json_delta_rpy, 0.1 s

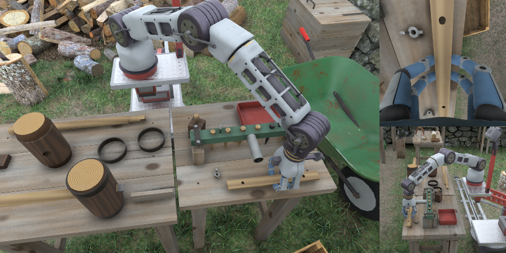R 880 453 33, 0 0 -100, 100 0 0, 24, tips 19 -19 146, 18 21 146, -18 20 146, -18 -20 146. Base. Camera 1194 147 739, -63 5 -78, 11 99 -3

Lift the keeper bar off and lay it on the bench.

{"arm": {"position": {"x": -0.1, "y": 0.0, "z": -4.5}, "grip": 0.07}}
